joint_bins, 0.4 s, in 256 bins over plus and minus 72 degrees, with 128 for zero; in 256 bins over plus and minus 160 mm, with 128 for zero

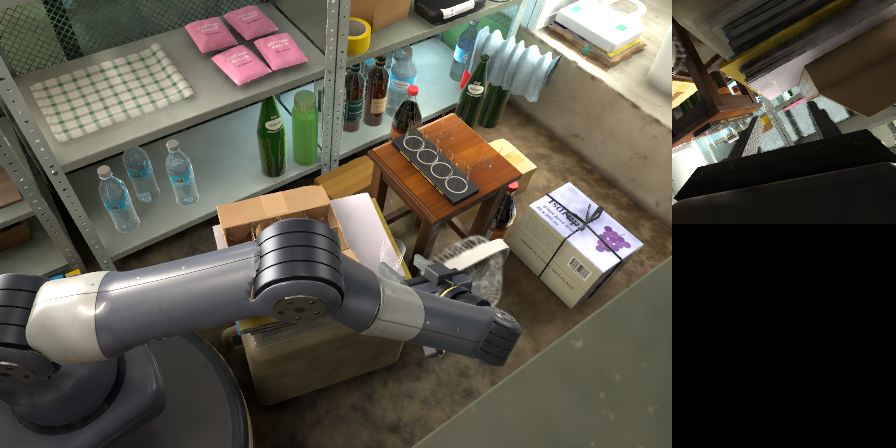R joints 37 76 44 55 98 -114, 596 -179 515, 17 89 -42, -93 29 23, 66. Torso joints 131. Base. Camera 149 -454 1298, 42 43 -80, 75 -65 5

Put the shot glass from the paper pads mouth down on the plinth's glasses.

134 142 137 165 131 94 153 128 128 128 128
